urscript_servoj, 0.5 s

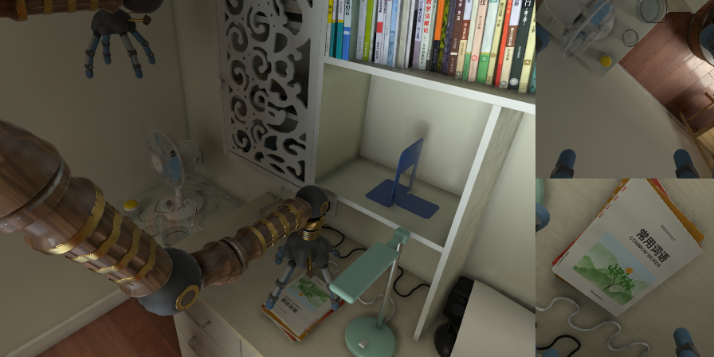R joints -8 21 5 66 -2 -87 -84, 692 -189 107, 0 0 -100, 5 100 0, 195, tips 0 -110 179, 138 0 164, 0 110 179, -140 0 162. L joints -12 89 88 94 -89 -92 8, 634 592 574, 0 0 -100, 0 -100 0, 195, tips 0 110 179, 110 0 179, 0 -110 179, -110 0 179. Torso joints 629. Camera 98 -636 931, 59 60 -54, 71 -71 0
servoj([-0.1428, 0.3652, 0.0910, 1.1583, -0.0294, -1.5178, -1.4593]) # right
rq_move(0) # right
set_thumb([0.000, -0.110, 0.179]) # right
set_index([0.138, 0.000, 0.164]) # right
set_middle([0.000, 0.110, 0.179]) # right
set_ring([-0.140, 0.000, 0.162]) # right
servoj([-0.2085, 1.5509, 1.5440, 1.6351, -1.5496, -1.5991, 0.1438]) # left
rq_move(0) # left
set_thumb([0.000, 0.110, 0.179]) # left
set_index([0.110, 0.000, 0.179]) # left
set_middle([0.000, -0.110, 0.179]) # left
set_ring([-0.110, 0.000, 0.179]) # left
set_torso([0.629])

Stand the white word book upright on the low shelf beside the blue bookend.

servoj([-0.1408, 0.3716, 0.0900, 1.1222, -0.0296, -1.4881, -1.4592]) # right
rq_move(11) # right
set_thumb([0.000, -0.101, 0.179]) # right
set_index([0.146, 0.000, 0.157]) # right
set_middle([0.000, 0.101, 0.179]) # right
set_ring([-0.146, 0.000, 0.158]) # right
